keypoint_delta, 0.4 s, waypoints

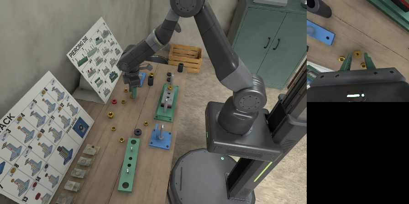R -63 735 811, 1 100 0, 38 0 -93, 38. Base. Camera 775, 4 70 71, 100 -6 0

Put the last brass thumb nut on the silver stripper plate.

R501515501486500495511501508 B500500500
